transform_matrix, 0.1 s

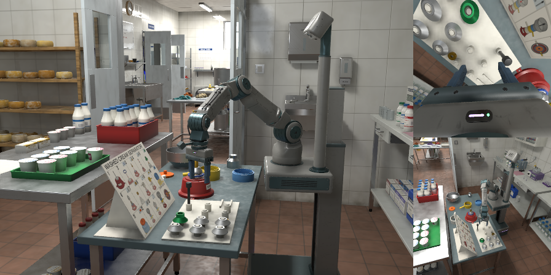R 438 496 162, 0 -1 -100, 78 -63 0, 74. Base. Camera 229 2030 609, 11 -98 -18, -99 -12 0
matrix: 0.627 0.779 -0.001 0.438 0.779 -0.627 -0.005 0.496 -0.005 0.003 -1.000 0.162; gripper: 0.074
base: 0.000 0.000 0.000

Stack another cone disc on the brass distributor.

matrix: 0.673 0.740 -0.001 0.427 0.740 -0.673 -0.005 0.555 -0.005 0.003 -1.000 0.152
